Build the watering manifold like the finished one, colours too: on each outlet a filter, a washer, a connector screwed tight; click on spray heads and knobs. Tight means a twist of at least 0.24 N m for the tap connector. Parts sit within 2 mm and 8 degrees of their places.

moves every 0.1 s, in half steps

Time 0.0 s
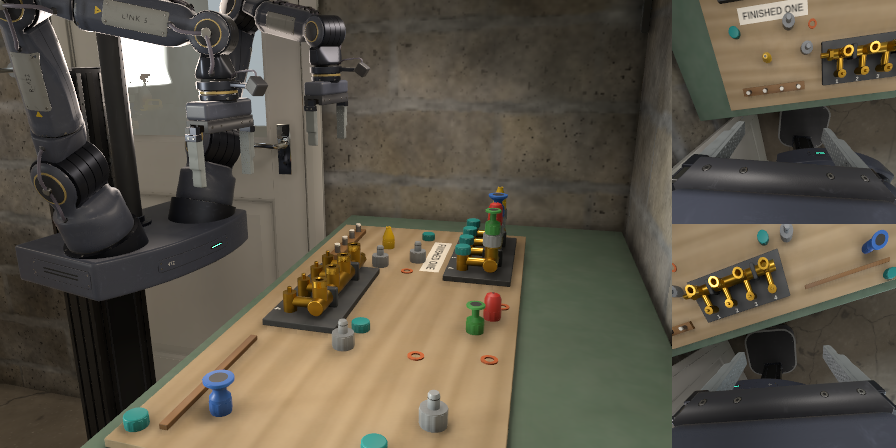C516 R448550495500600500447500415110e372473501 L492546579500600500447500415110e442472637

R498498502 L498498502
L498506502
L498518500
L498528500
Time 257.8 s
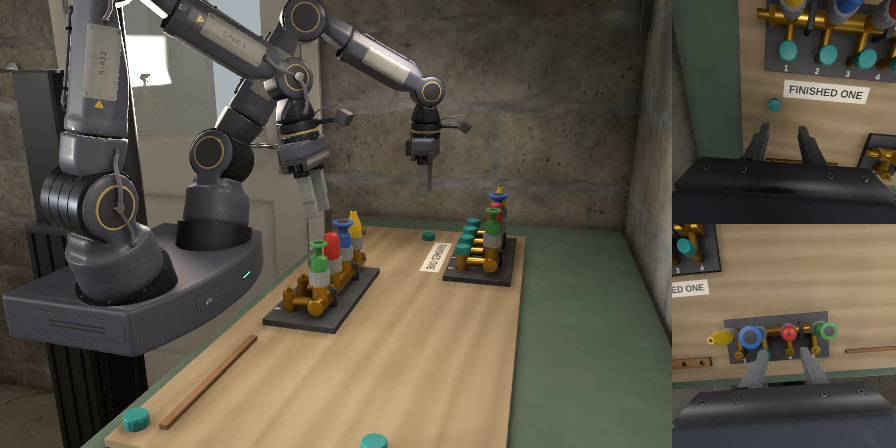C516 R488566498519598493466500406046e413468479 L548579585500600500466500406040e481481577

R512482397
R513494393e497498459
R513504393e504500466
R515510395e510504467
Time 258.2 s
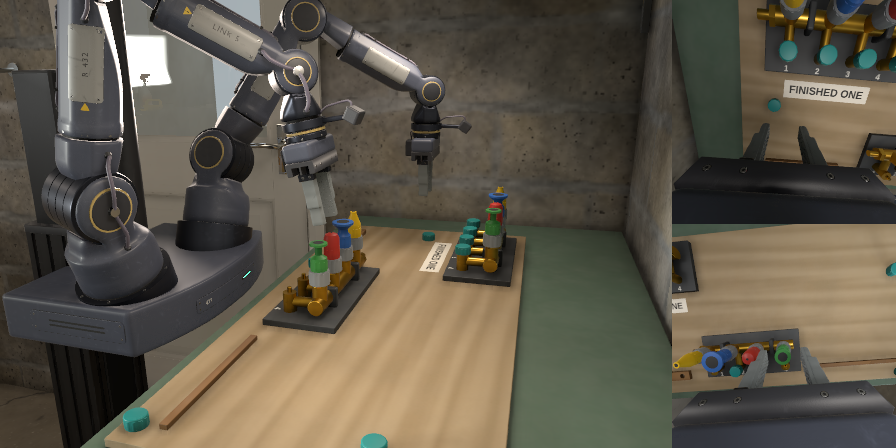C516 R491564476518598493467500406046e413468469 L548579585500600500466500406040e481481577

R513516393e515506470
R512520397
R514524397
R514528397
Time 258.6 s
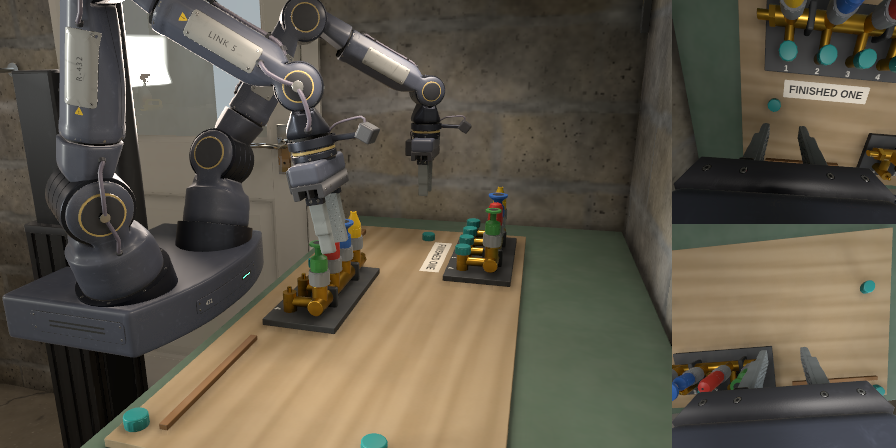C516 R494569453518598493466500406046e417469462 L548579585500600500466500406040e481481577

R512530399
R512534399
R511536402
R513538405
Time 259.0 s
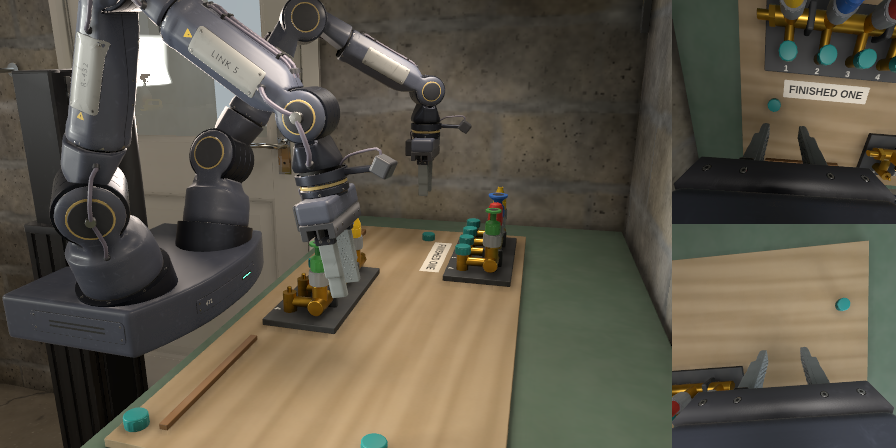C516 R497577431518598493466500406046e426473455 L548579585500600500466500406040e480481577

R513540405
R511542404
R511544406
R510544410
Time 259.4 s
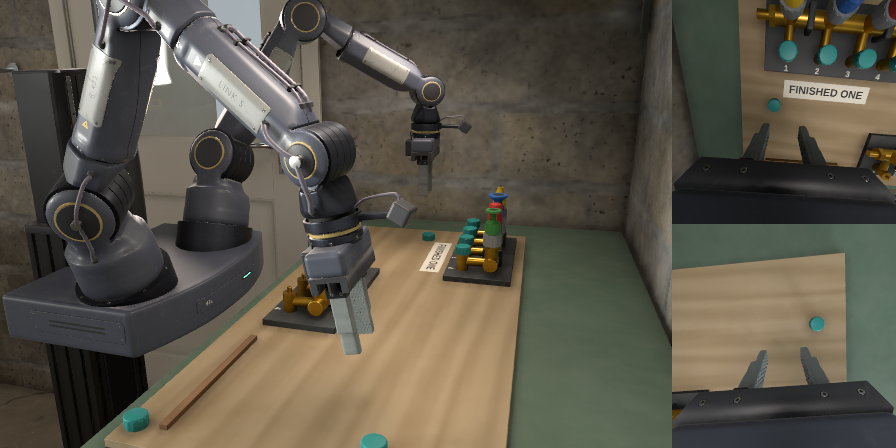C516 R500586410518598493466500406046e436480445 L548579585500600500466500406040e480481577

R510540423
R507536438
R505532452
R504526466
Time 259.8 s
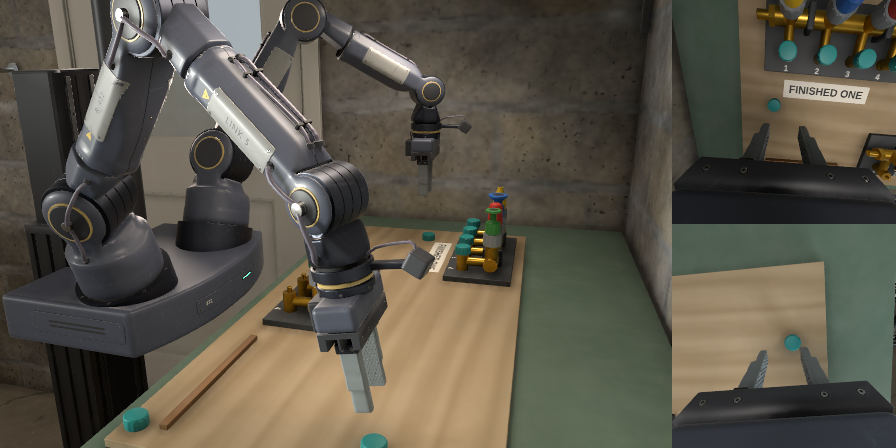C516 R502595395518598493466500406046e443488437 L548579585500600500466500406040e480481577

R502520478
R500516490
R500510498
R498506500
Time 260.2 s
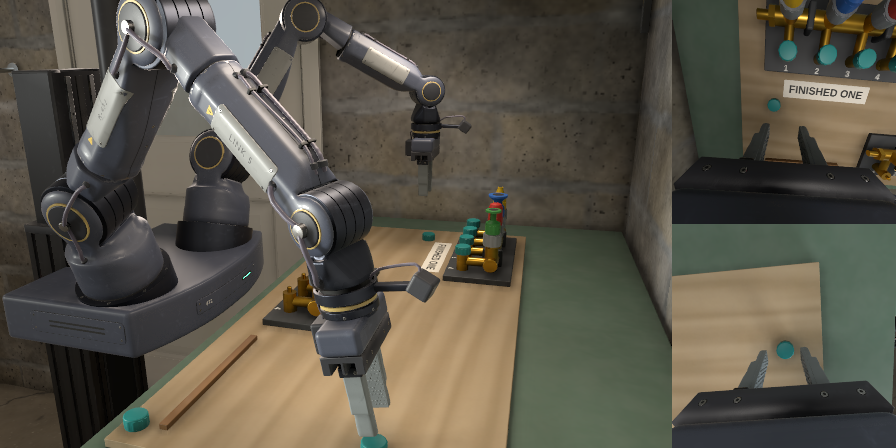C516 R503599392519598493466500406046e445491434 L548579585500600500466500406040e480481577

R498502500
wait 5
R498498502
hold
hold
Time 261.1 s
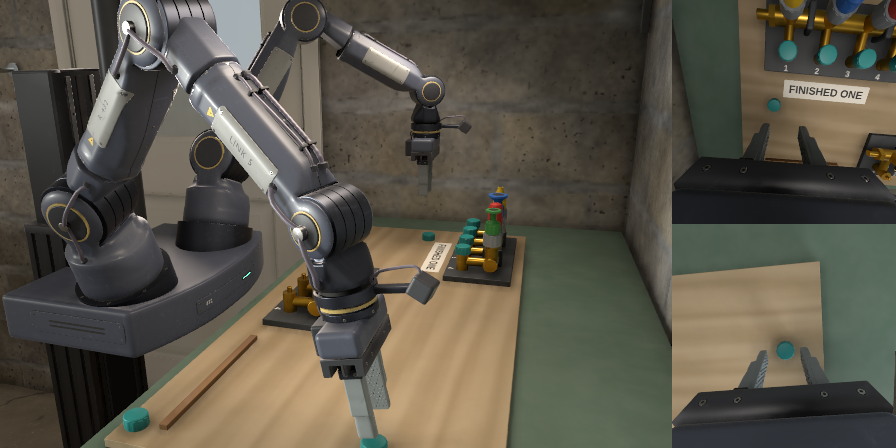C516 R503599392519598493466500406046e445491434 L548579585500600500466500406040e480481577

hold
R498510502
R496524499
R496536499
